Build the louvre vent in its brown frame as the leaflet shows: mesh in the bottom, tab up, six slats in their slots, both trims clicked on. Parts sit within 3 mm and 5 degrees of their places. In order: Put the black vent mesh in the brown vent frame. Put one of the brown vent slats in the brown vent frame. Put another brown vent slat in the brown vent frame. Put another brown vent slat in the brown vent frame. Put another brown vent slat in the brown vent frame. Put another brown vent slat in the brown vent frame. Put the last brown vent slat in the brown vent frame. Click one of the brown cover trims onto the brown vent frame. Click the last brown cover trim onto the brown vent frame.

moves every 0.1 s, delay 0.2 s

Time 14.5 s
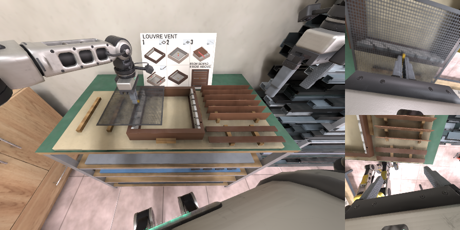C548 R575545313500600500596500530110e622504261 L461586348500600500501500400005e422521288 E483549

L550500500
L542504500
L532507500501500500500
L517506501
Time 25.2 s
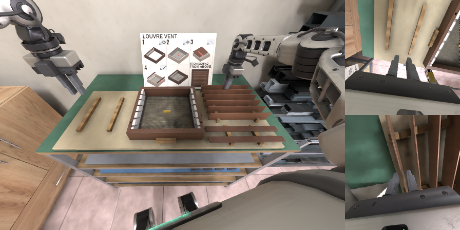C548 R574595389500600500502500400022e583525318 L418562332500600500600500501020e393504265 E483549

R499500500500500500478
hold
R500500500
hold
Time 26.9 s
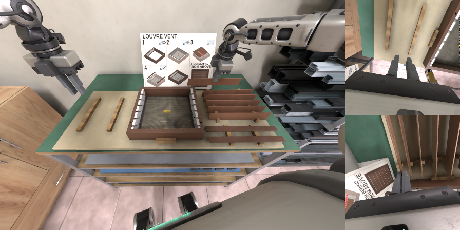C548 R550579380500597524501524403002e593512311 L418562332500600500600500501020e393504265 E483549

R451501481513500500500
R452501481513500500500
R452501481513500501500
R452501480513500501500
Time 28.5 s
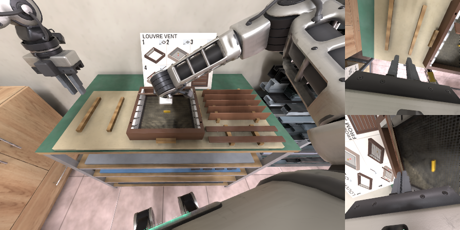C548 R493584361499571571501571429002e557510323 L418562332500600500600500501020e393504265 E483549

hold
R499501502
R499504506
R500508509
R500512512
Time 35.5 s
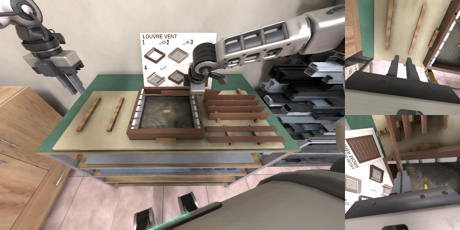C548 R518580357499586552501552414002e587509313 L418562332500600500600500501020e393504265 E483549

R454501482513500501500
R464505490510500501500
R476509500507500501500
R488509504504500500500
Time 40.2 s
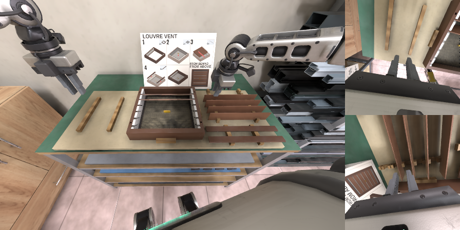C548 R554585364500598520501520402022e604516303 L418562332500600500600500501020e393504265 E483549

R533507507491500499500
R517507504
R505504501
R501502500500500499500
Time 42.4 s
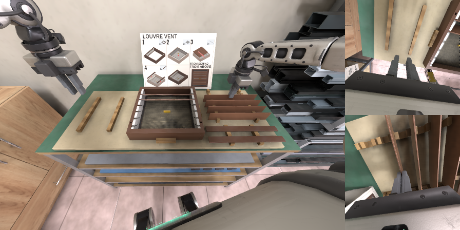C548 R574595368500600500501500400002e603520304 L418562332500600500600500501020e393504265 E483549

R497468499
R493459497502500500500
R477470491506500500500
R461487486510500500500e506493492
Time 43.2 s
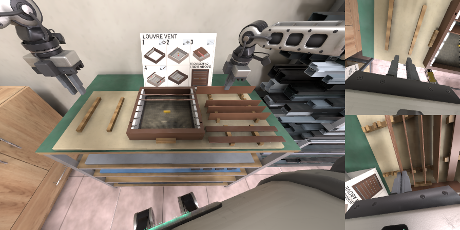C548 R559579362501599515501515401002e606515300 L418562332500600500600500501020e393504265 E483549

R451502482514500501500
R452501482513500500500e476490519
R451501482513500500500e467488523
R451501481513500501500e461490524
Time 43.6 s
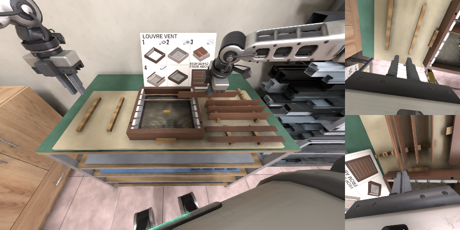C548 R537579354500594535501535406002e601513304 L418562332500600500600500501020e393504265 E483549

R452501481513500501500e454494525
R452500482514500500500e446497525
R452501482514500500500e439498521
R454501483513500501500e437501515
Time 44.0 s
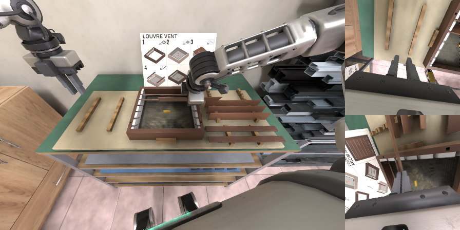C548 R515580346499584554501554416002e584509315 L418562332500600500600500501020e393504265 E483549

R464505490510500501500
R476509499506500501500
R488509504503500500500
R497506505
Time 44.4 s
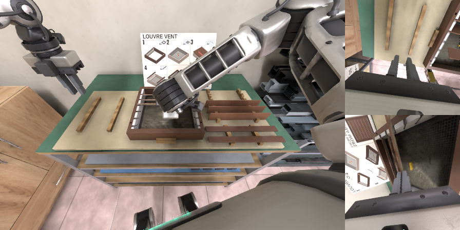C548 R496581339499573569501569427002e558509323 L418562332500600500600500501020e393504265 E483549

R500503504
R501502503
hold
hold
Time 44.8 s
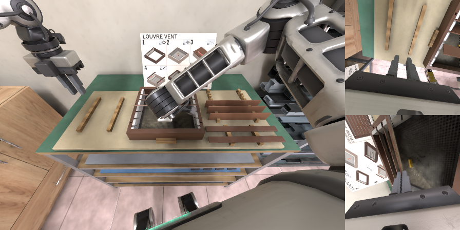C548 R493584341499571571501571429002e554512323 L418562332500600500600500501020e393504265 E483549

hold
R499502503
R499505506
R499509508
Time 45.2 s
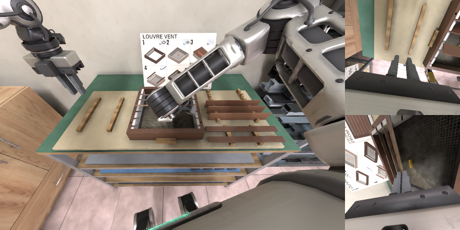C548 R493584341499571571501571429002e554512323 L418562332500600500600500501020e393504265 E483549

R500512511
R500515515
R500517517
R500515515
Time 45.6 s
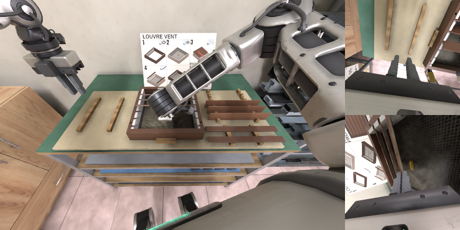C548 R493589346499571571501571429002e554514324 L418562332500600500600500501020e393504265 E483549

R500510511
R500505505
hold
hold
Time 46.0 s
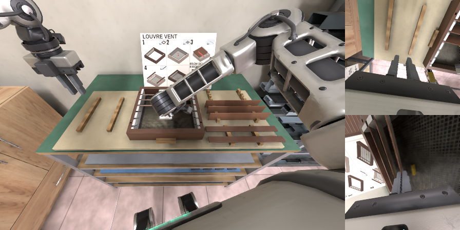C548 R493595351499571571501571429002e554519324 L418562332500600500600500501020e393504265 E483549

R500501500500500500510
hold
hold
R500500500
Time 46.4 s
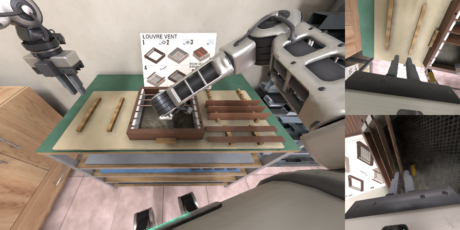C548 R493595351499570571501571430012e554519324 L418562332500600500600500501020e393504265 E483549

R500499499
R500494494
R501487488499500500510
R508478481498500500500e509483497
R517474478496500500500e520479495
R533483489491501500500e539482491
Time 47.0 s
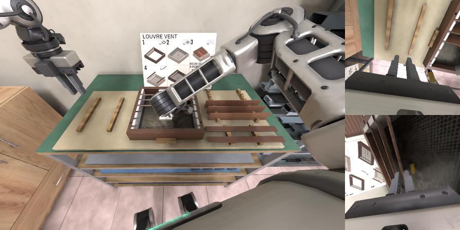C548 R493592349499571570501570429021e554517324 L418562332500600500600500501020e393504265 E483549

R547496503487501499500e558492487
R553501510485500499500e565498481
R553502511485500500500e563499475
R552501511485500500500e556504472
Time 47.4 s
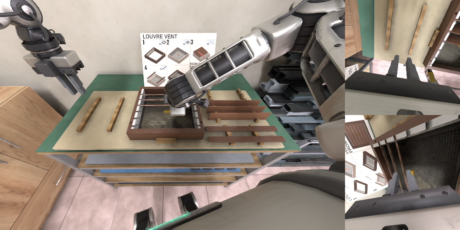C548 R507585344500579561501561421022e571510320 L418562332500600500600500501020e393504265 E483549

R552501510485500500500e550515471
R553501510485500500500
R553501510486500499500
R552500510486500499500
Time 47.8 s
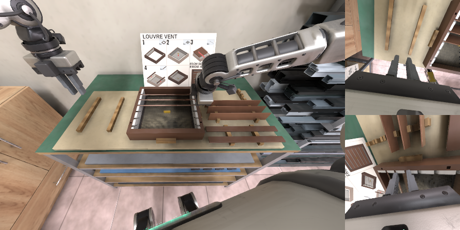C548 R530585349499591541501541409022e597513308 L418562332500600500600500501020e393504265 E483549

R553500510485500499500
R553500511485499500500
R551500510486499500500
R543504508489500499500
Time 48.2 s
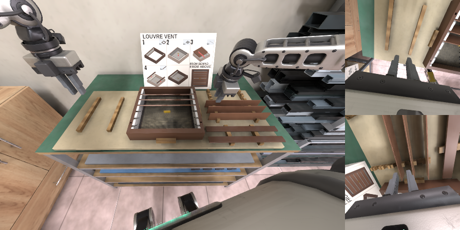C548 R554586353500598520501520402022e609518298 L418562332500600500600500501020e393504265 E483549

R533508506491500499500
R518507504e497499504
R506504501e498496502
R500501500500500499500e499498501
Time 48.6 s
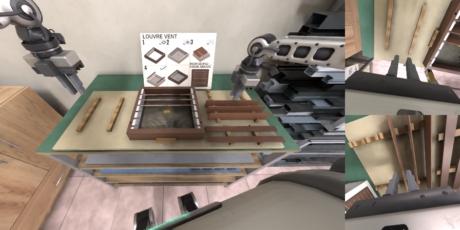C548 R573587357499600501501501400022e611520296 L418562332500600500600500501020e393504265 E483549

hold
hold
hold
R500507500
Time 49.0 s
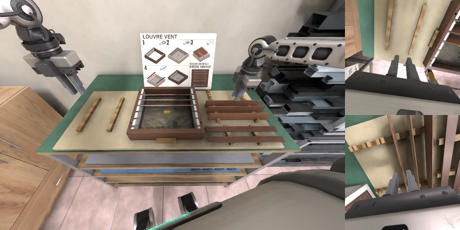C548 R574588357500600500501500400022e610520296 L418562332500600500600500501020e393504265 E483549

R500513500
R501515501
R501514501e500508501
R500509500
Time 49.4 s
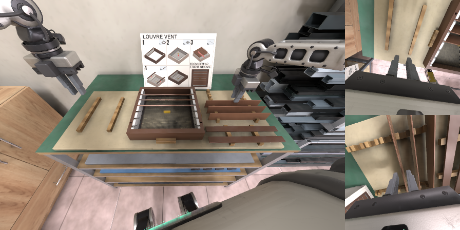C548 R574591357500600500501500400022e610520297 L418562332500600500600500501020e393504265 E483549

hold
hold
R500500500500500500478
hold
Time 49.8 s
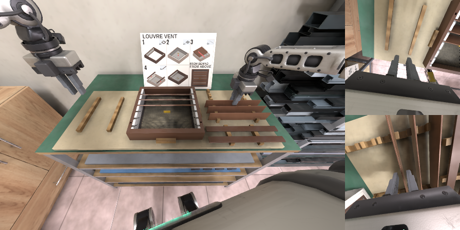C548 R574595358500600500501500400022e610522297 L418562332500600500600500501020e393504265 E483549

hold
hold
R500498500
R500492500
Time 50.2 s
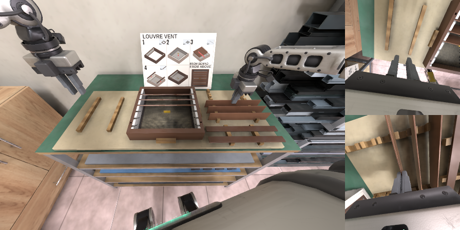C548 R574595358500600500501500400002e610522297 L418562332500600500600500501020e393504265 E483549

R500482500
R498468499
R492459497502500500500
R476470492507500500500
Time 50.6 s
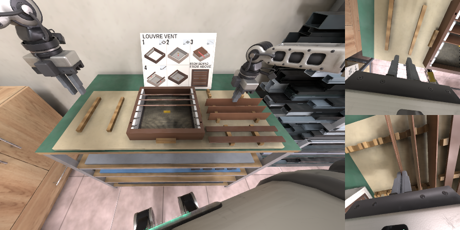C548 R574591358500600500501500400002e610521296 L418562332500600500600500501020e393504265 E483549

R461487486511500500500
R453497483512500500500
R451501482513500501500e495493505
R451502482513500501500e491491510
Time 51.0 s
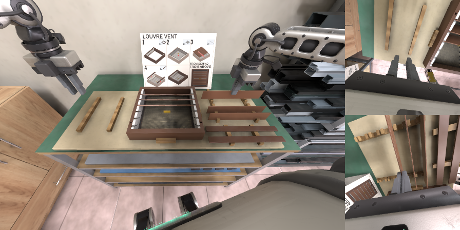C548 R564579354500599510501510401002e612520294 L418562332500600500600500501020e393504265 E483549

R452501482513500501500
R452502481513500500500
R451501481513500500500
R451501482513500501500
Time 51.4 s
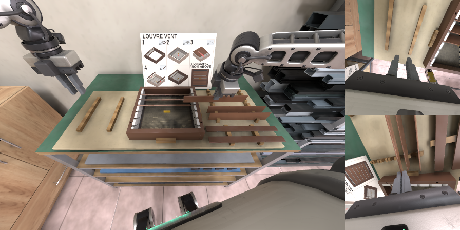C548 R543579346500595530501530405002e608516299 L418562332500600500600500501020e393504265 E483549

R452501482514500501500
R452501482514500500500e443490532
R451501482513500500500
R452500482513500501500
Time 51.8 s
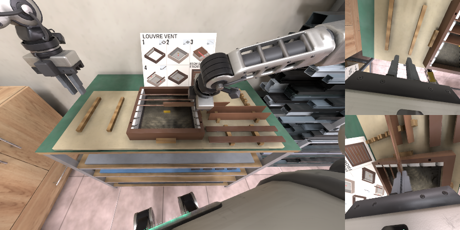C548 R521580338500587550501550413002e591513312 L418562332500600500600500501020e393504265 E483549

R454501483513500501500
R463505491510500501500
R475509499506500500500
R489508504503500500500
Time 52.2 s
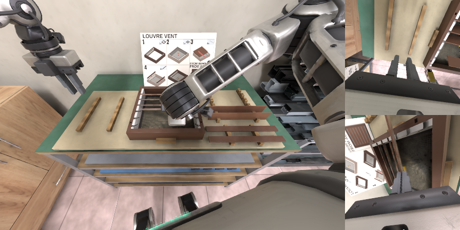C548 R500580330499575566501566425002e560512323 L418562332500600500600500501020e393504265 E483549

R497505504
R500504503
R500503503
hold
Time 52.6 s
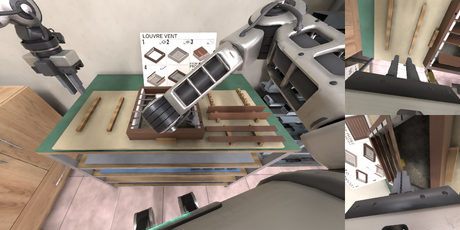C548 R493583330499571571500571429002e551515324 L418562332500600500600500501020e393504265 E483549

hold
R501500500
hold
hold
hold
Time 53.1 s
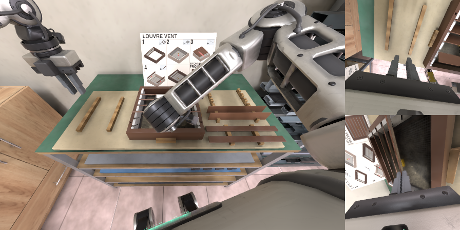C548 R493584331499571571501571429002e551516324 L418562332500600500600500501020e393504265 E483549

R499502503
R499505506
R499509508
R499511511
R500515515e502505501
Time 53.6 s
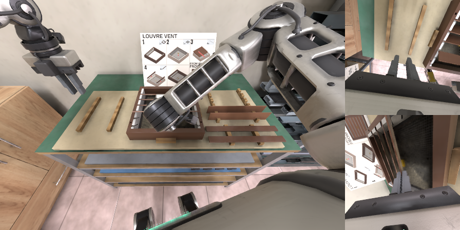C548 R493585332499571571501571429002e552516324 L418562332500600500600500501020e393504265 E483549

R501517517e502505501
R500515515
R500511511
R500505506
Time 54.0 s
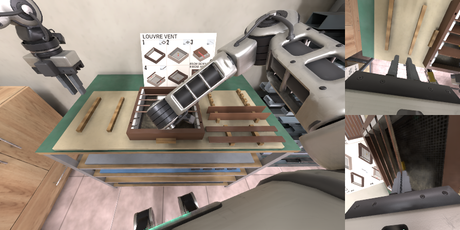C548 R493592339499571570501570429002e552519325 L418562332500600500600500501020e393504265 E483549

hold
hold
R500502500500500500510
hold
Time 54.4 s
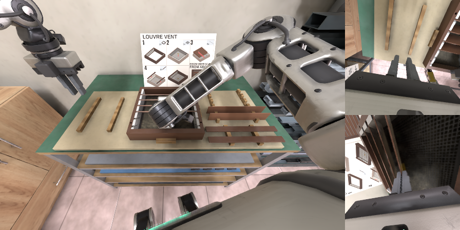C548 R493595342499571571501571429002e552521325 L418562332500600500600500501020e393504265 E483549

R500501501
hold
R500498499
R500494493
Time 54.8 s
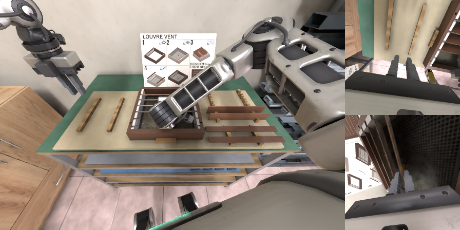C548 R493595342499571571501571429012e552521325 L418562332500600500600500501020e393504265 E483549

R501487487499500500510
R507478480498500500500
R517474478496500500500
R534484490491500499500
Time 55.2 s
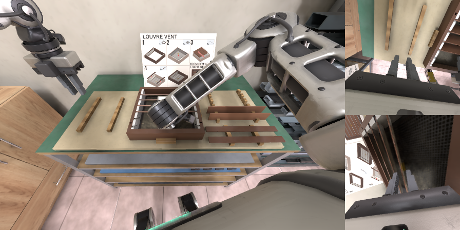C548 R493591338499572570501570428022e553520325 L418562332500600500600500501020e393504265 E483549

R547496504487500499500
R553501510485500500500
R553501510485500500500e570497471
R553501509486500500500e563500465
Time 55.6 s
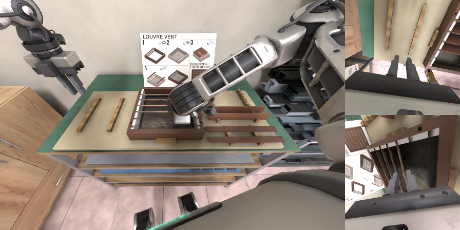C548 R510585335499581558501558419022e570514321 L418562332500600500600500501020e393504264 E483549

R553501509486500500500
R553501510485501499500
R553501510485500499500
R553500510485500500500
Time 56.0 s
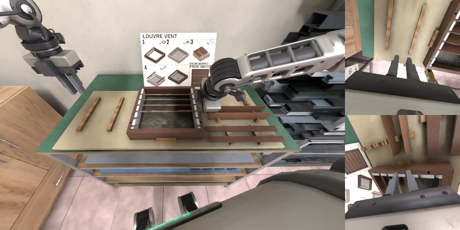C548 R533585339499592539501539408022e599514306 L418562332500600500600500501020e393504265 E483549

R553500510486500500500
R553500510486500499500
R551500510486499499500
R543504508488499499500
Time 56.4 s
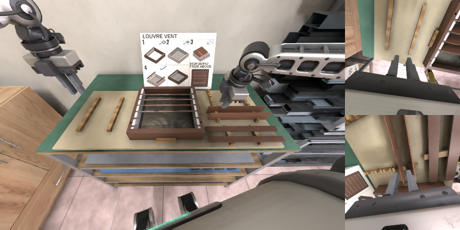C548 R557585344499598517501517402022e614520292 L418562332500600500600500501020e393504265 E483549

R534508505491500499500
R519507503495500499500
R506504502
hold
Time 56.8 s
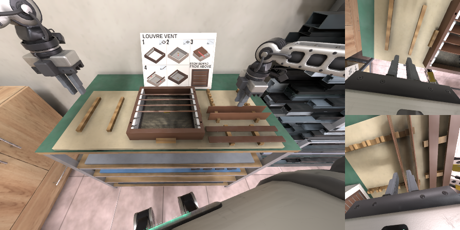C548 R574587347499600501501501400022e616523288 L418562332500600500600500501020e393504265 E483549

hold
hold
R500507500
R500513500
R500515500
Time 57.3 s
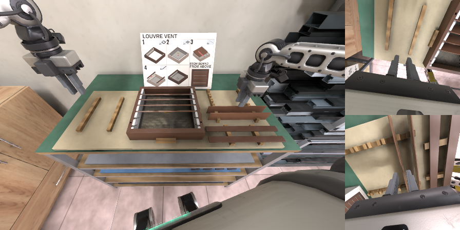C548 R575588347500600500501500400022e616523288 L418562332500600500600500501020e393504265 E483549

R500514500
R500509500
hold
hold
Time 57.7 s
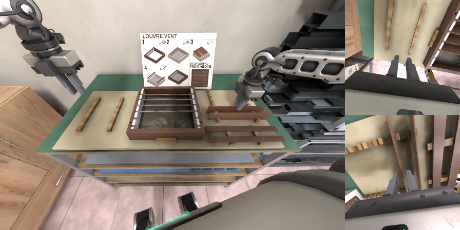C548 R575594347500600500501500400022e616524289 L418562332500600500600500501020e393504265 E483549

R500500500500500500478
hold
hold
hold
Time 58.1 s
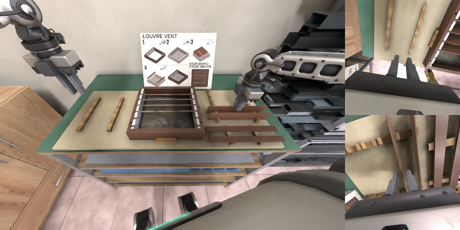C548 R575595347500600500501500400010e616524289 L418562332500600500600500501020e393504265 E483549

R500498500
R500491500
R499482500
R497468500
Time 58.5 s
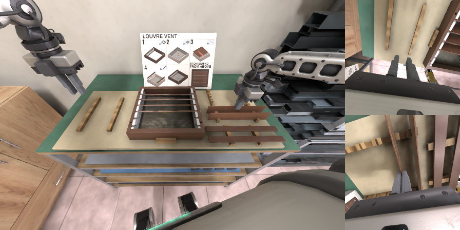C548 R575595347500600500501500400002e616524289 L418562332500600500600500501020e393504265 E483549

R492459498502500500500
R475470494506500500500
R457488491510500500500
R449498489512500500500e492490511
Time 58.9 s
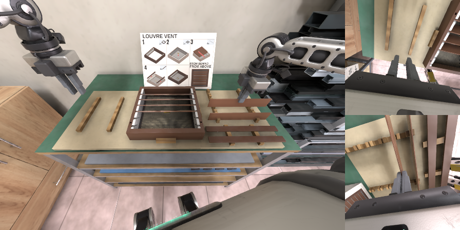C548 R573582347500600502501502400002e616523288 L418562332500600500600500501020e393504265 E483549

R448501488513500500500
R448501488513500501500
R448502488513500501500
R449501488513500501500
